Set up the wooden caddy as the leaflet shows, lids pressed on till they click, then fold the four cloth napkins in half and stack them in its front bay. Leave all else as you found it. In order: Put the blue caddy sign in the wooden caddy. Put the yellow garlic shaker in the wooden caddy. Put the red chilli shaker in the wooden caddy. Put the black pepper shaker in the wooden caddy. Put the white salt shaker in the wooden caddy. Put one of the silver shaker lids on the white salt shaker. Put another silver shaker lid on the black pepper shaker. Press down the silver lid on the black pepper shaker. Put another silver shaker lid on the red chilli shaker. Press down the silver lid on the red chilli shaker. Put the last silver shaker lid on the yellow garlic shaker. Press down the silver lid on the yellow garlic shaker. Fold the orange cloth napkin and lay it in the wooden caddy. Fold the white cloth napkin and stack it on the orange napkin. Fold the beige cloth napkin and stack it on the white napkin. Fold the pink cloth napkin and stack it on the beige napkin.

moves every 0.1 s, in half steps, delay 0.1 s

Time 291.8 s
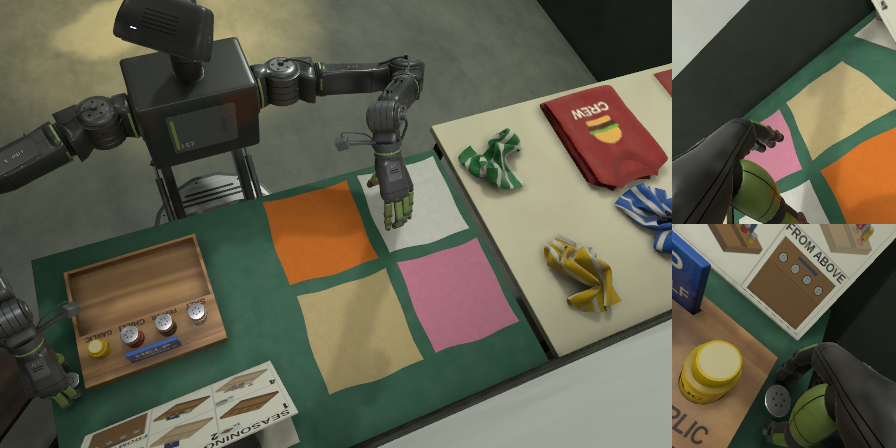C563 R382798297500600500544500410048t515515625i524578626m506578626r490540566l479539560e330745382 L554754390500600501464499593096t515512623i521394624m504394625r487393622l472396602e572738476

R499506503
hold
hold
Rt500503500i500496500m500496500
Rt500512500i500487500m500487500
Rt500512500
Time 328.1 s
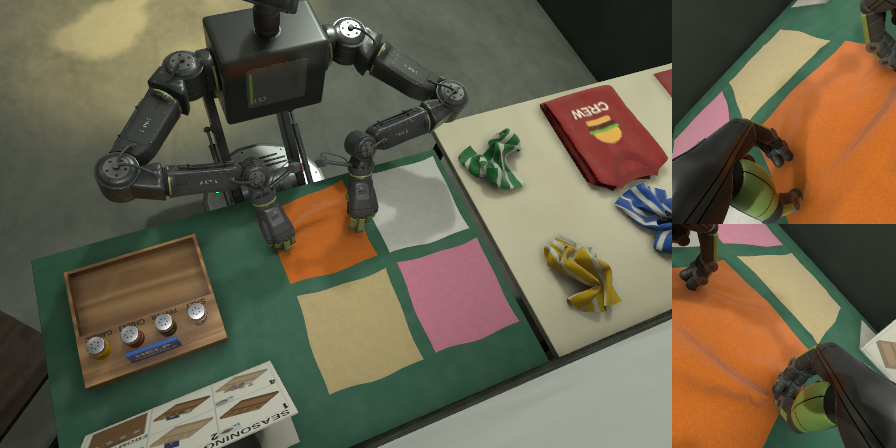C563 R497800387500600499555499416000t516547620i523556624m505555623r490541559l479540554e407745396 L544802404500600500484500599034t515478624i524429625m507429625r490459566l479461559e605754471

Rt500501500i500497500m500498500l500501498
Rt500499501i500499500m501499500r500501498 Li500499500
R497506504t499498501l500501499
Rt499496501i500501500m501500500
Rt499495502i500501501m500501501r500500501l501500501
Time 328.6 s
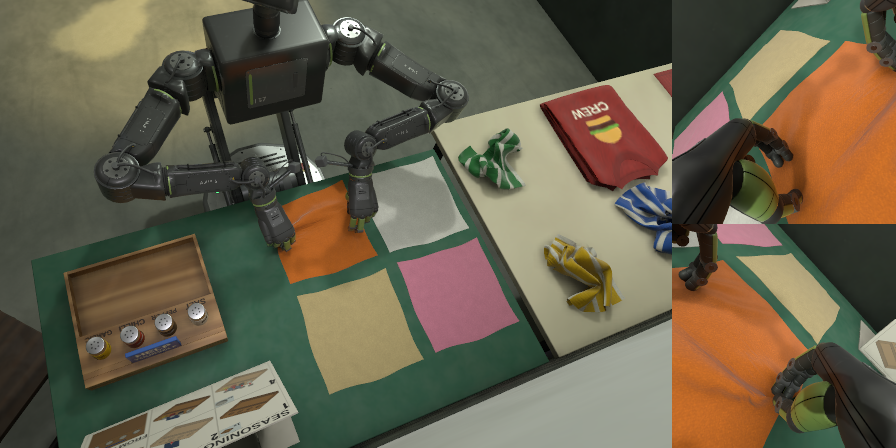C563 R497800387500600499555499416000t517545621i523556624m507555624r490542557l478541551e407745396 L544802404500600499485501599034t515478624i524429625m507429625r490459566l479461559e605754471

R498504501t499495502r500499503l501499502
Rt499496502i500502501r500499504l501499503
R498506501t499497501l500499503 Lt499500501
Rr500500503l500499503 Lm499500500
hold
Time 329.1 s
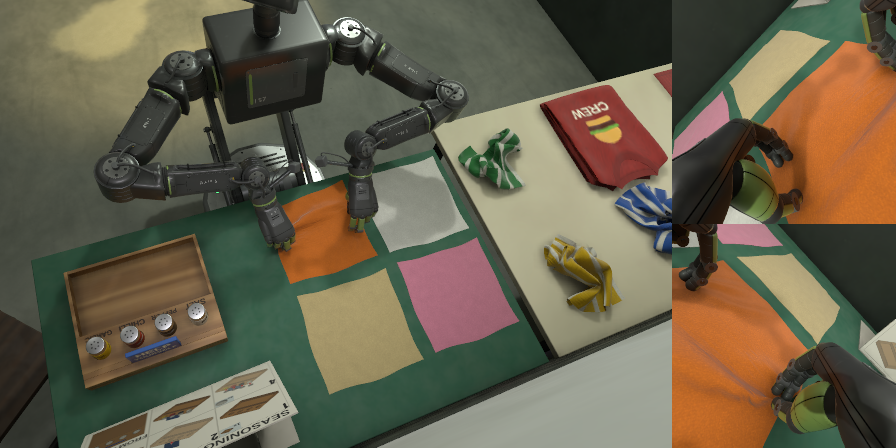C563 R497800387500600499555499416000t516541623i523556624m506555624r490541562l479539557e407745396 L544802404500600499484500599034t515477625i524428625m506429625r490459566l479461559e605754471

Rt499497501r500499502l501500502
Rr500499502
Rm500502501 Lt499501500m501500500
Rl500500501
Rr500500501 L501506502
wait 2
R496504502 Lt499502500
hold
R498506501t499497501
Rl500500501
hold
Lt499502501
L501506502
R498504501
hold
R498506501
hold
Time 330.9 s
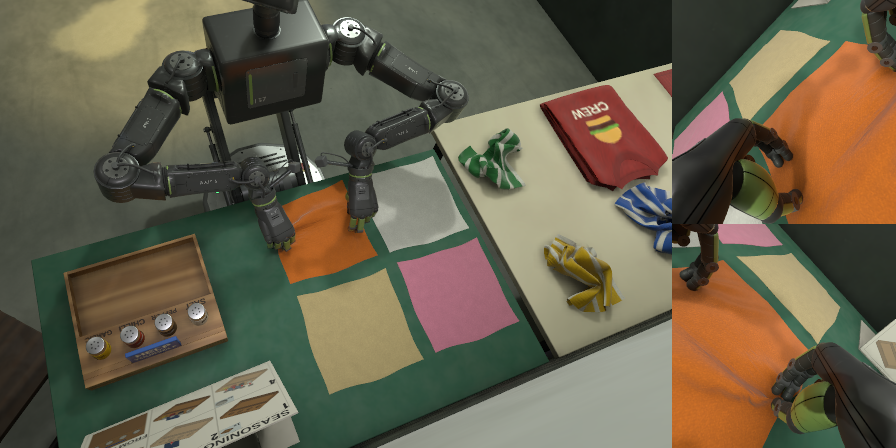C563 R497800387500600500555500416001t516541623i523557625m506556625r490540565l479539559e407745396 L544802404500600500484500599034t515478625i524428625m507429625r490459566l479461559e605754471

hold
L499506503
R498504501
hold
hold
R498506501 Lt500502500
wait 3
R498504501
hold
hold
R498506501t500504499i500499500m500498499
Rt501515494i499493498m500493497r500501498l500500498
Rt503527487i498487495m499487494r500500497 L501506502
R498504501t504529484i497485493m499486492l501501497 Lt501502500
Rt504528484i497485493m499486492r500500497
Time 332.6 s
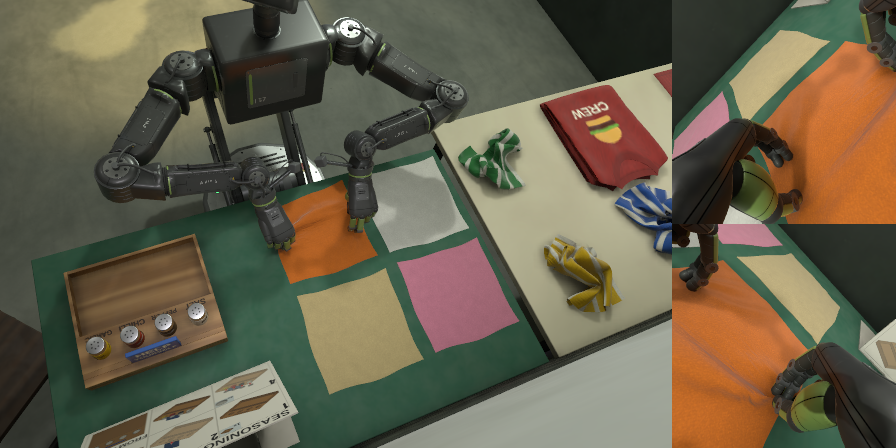C563 R497800387500600499555499416000t516545622i523555624m506554624r490541562l478540557e407745396 L544802404500600500485500599035t515478624i524428625m507429625r490459566l479461559e605754470

R496506502r500500497l501501498
Ri497484493l500500498
Rr500500497l500500498
Rt504525486l500500498
Rl500501498
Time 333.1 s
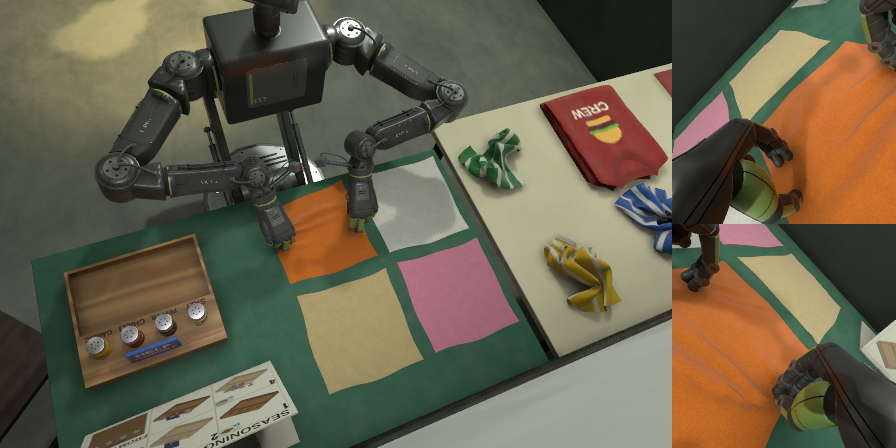C563 R497800387501600500555499416000t515547621i521555624m503552623r491540558l479541553e407745396 L544802404500600499485501599035t515478624i524428625m507429625r490459566l479461559e605754470

Rr499501498l500501498
Li500501500
Rr500501499
Rr500502499 Lt500501501
hold
hold
hold
Li500499500
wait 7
L499504503
hold
L501506502t500502500
hold
hold
hold
hold
Lt499502500
hold
hold
L499506503
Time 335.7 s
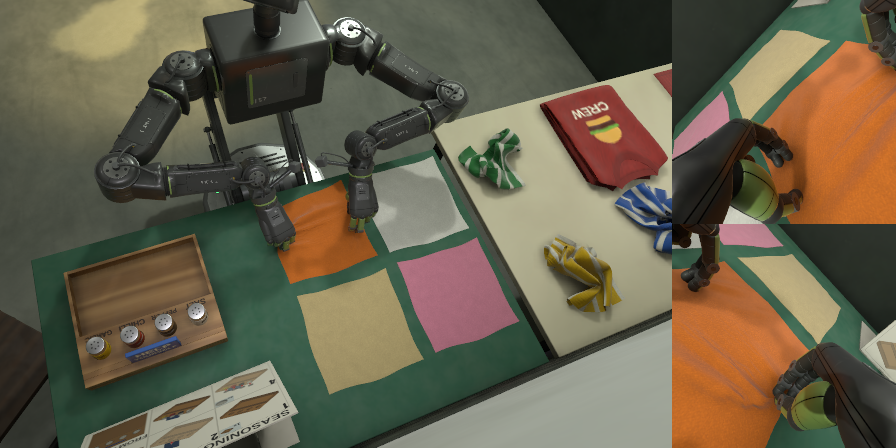C563 R497800387501600500555499416000t515547621i521555624m503552623r490543556l478542551e407745396 L544802404500600499484501599034t515477624i524429625m507429625r490459566l479461559e605754471

hold
hold
Lt499502501
Li500501500
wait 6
Lt498502500
L501504502
hold
L501506502
hold
hold
hold
hold
L501500502t498506500i500496500m500497500
L499496503t498510500i500493500m500494500
L499494503t499512500i500493500m500493500
Lt501505500
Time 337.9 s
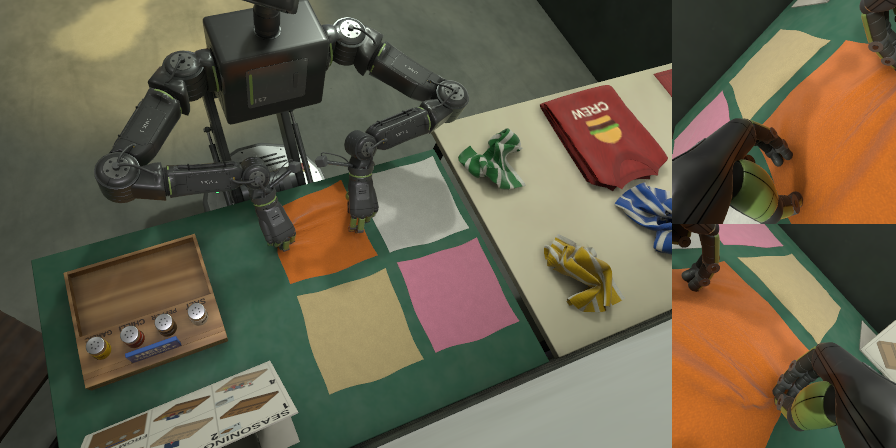C563 R497800387501600500555499416000t515547621i521555624m503552623r490543556l478542551e407745396 L544801404500600500484500599045t513484624i524424625m507425625r490459566l479461559e605754471

Lt501499500
Lt501497500
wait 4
L497498499
hold
hold
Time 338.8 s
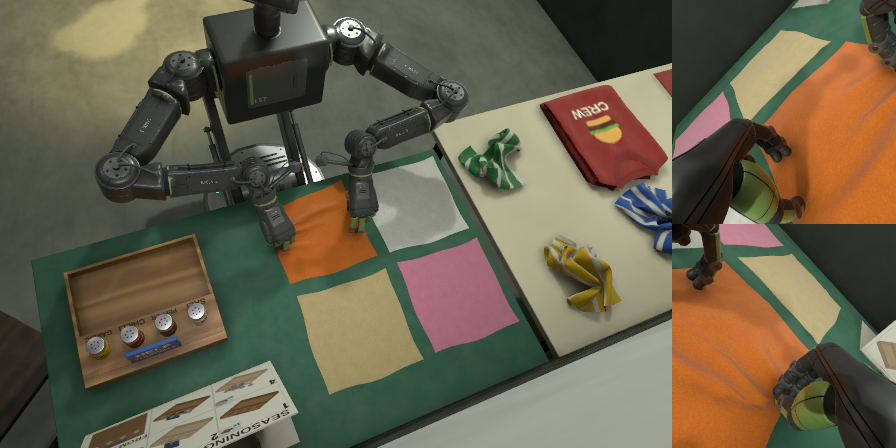C563 R497800387501600500555499416000t515547621i521555624m503552623r490543556l478542551e407745396 L544801404500600499484501599049t515485624i524422625m507421625r490459566l479461559e605754470

hold
R496506500 L498500501502500499500t501496500i500502500m500502500
L497500499505500502500t501488499i499506500m499506499r500500498l500500499
L497500499505500502500t500495500i500503500m500503500r499500500l501500500
L500502500t501487498i500507499m500507499r500500498l500500498
L500504500t500504500i501499500m500499500r500500501l500500501
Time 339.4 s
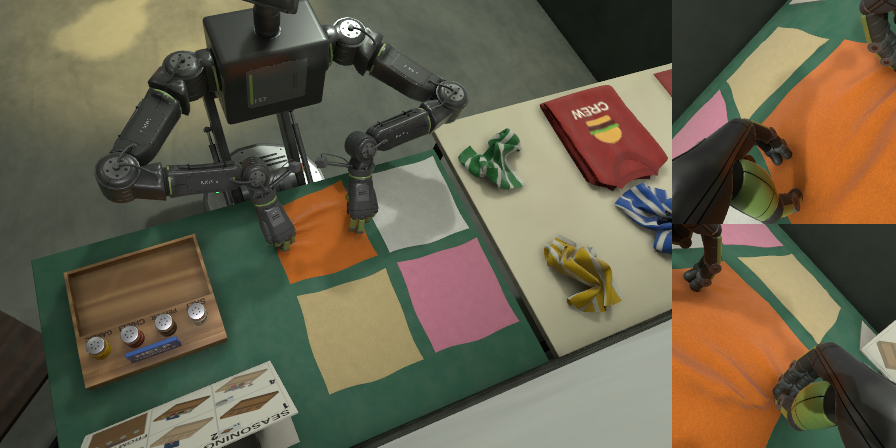C563 R497800387501600500555499416000t515547621i521555624m503552623r490543556l478542551e407745396 L544802404500600502485498599035t515476624i523426625m506426625r490460565l479461559e604754470

L498506501i500498500
L497508504t499508501m500497501
Li500497501
Li500497501
Lm500499501
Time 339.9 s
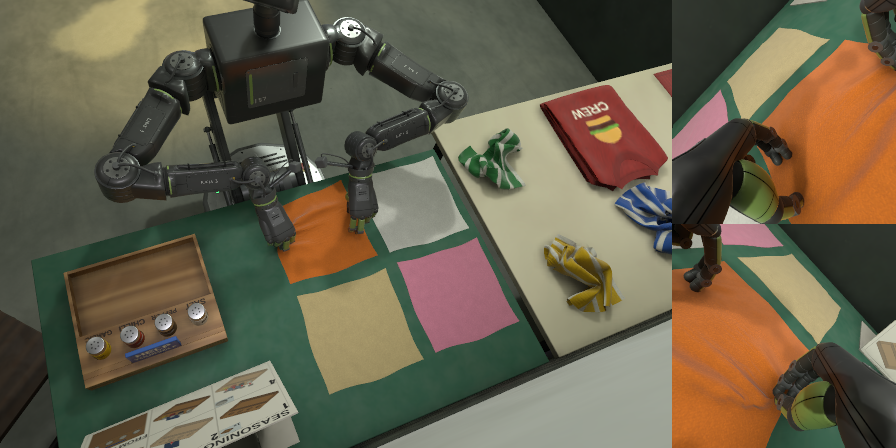C563 R497800387501600500555499416000t515547621i521555624m503552623r490543556l478542551e407745396 L544802404500600501484499599041t515482624i523426625m506425625r490460566l478461560e604754470

Li501496501
Lm500498501
hold
Lt500495500i500504500m500505500
L500506500i500505500
L498506501504500500500t500495500i500505500m500505500
Lt500496500i500506500m500505500
Lt500496500m500505500
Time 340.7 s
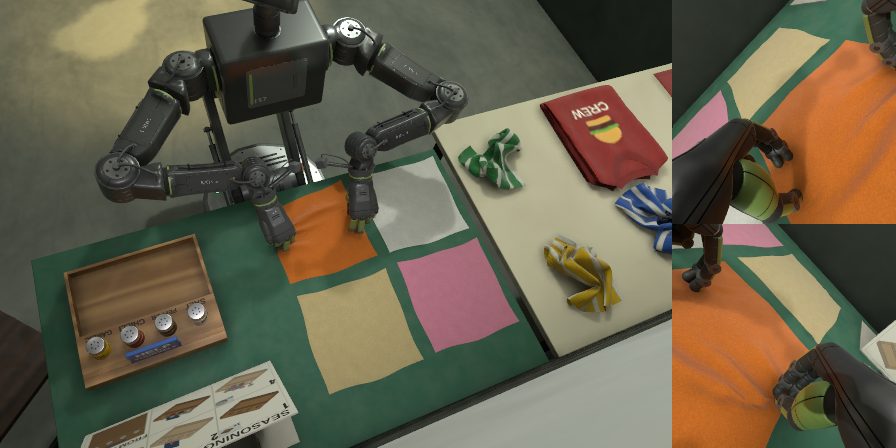C563 R497800387501600500555499416000t515547621i521555624m503552623r490543556l478542551e407745396 L544802404500600502484498599032t515476624i524428626m506430625r490460566l478461560e604754470

L498508505t500496500i500501500m500505500
Lt500496500i500501499m500505500
Lt500496500m500505500
L497506504t500496500m500505500
Lt500496500i500501500m500506500
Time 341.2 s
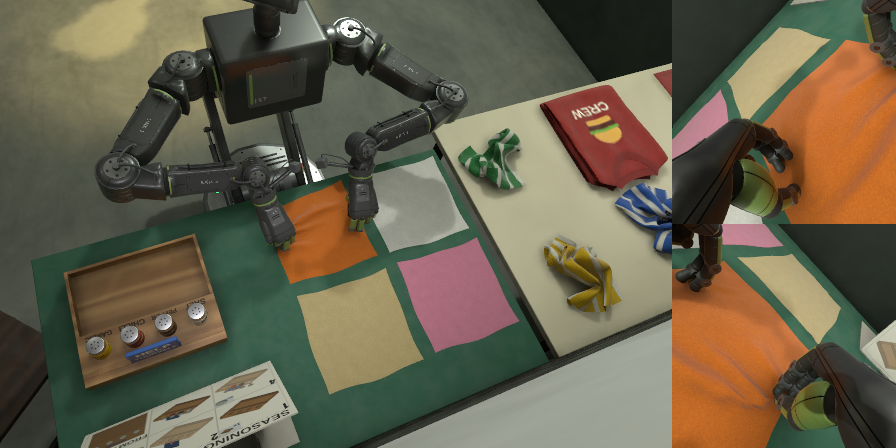C563 R497800387501600500555499416000t515547621i521555624m503552623r490543556l478542551e407745396 L544802404500600502484498599023t515470624i524428625m506437626r490460566l478461560e604754470

Lt500496500m500501500
Lt500496500i500499500
Lt500496500
Lt500496500
Lt500496500
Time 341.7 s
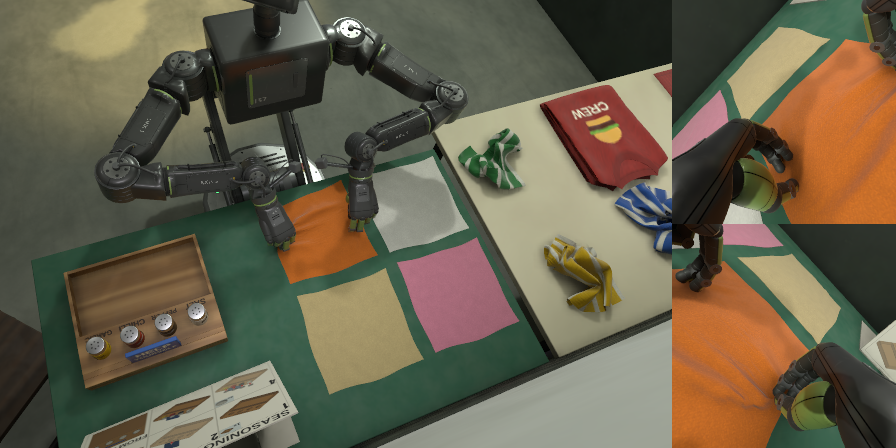C563 R497800387501600500555499416000t515547621i521555624m503552623r490543556l478542551e407745396 L544802404500600502484498599016t516463624i524428625m506437626r490460566l478461560e604754470

Lt500496500
Lt499496500
Lt499496500
Lt500496500
Lt500495500
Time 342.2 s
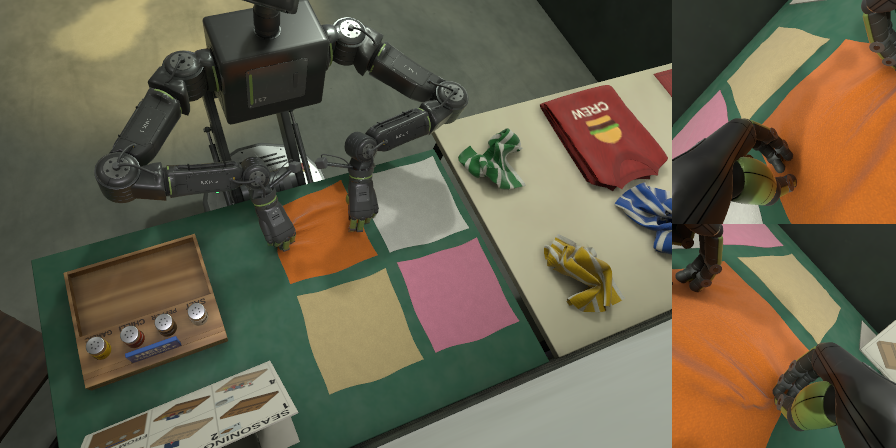C563 R497800387501600500555499416000t515547621i521555624m503552623r490543556l478542551e407745396 L544802404500600502484498599010t515458625i524428625m506436626r490460566l478461560e604754470

Lt500496500
Lt500496500
Lt501495498i500503500m500504499
Lt502480492i499512498m500513496r500500498l501500498
Lt504469483i498518495m499518492r500500497
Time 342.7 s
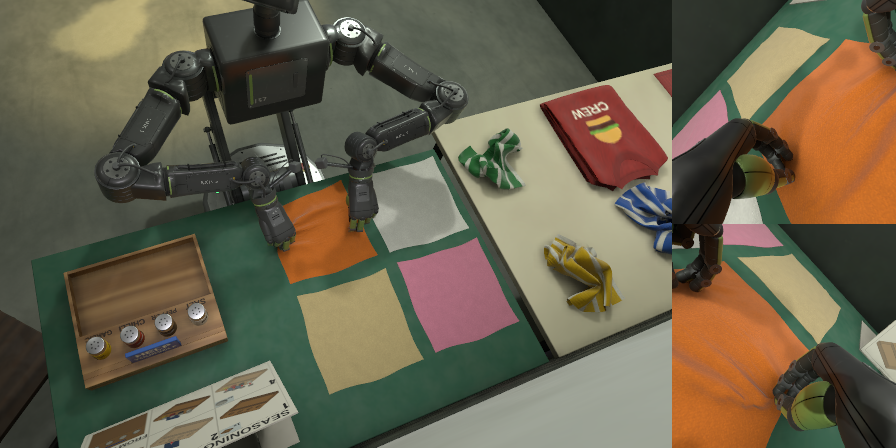C563 R497800387501600500555499416000t515547621i521555624m503552623r490543556l478542551e407745396 L544802404500600502484498599000t517445622i524433625m506442624r490459565l479461559e604754470

L498506505t504471483i498520494m499517492r500500497l501500497
R498498501500500500500 L498498501500500500500t502476486i498516495r500500497l501500497
Lt502480487r500500497
Lt502480487m499505498r500500497l500500498
Lt502479487r500500497l500500498
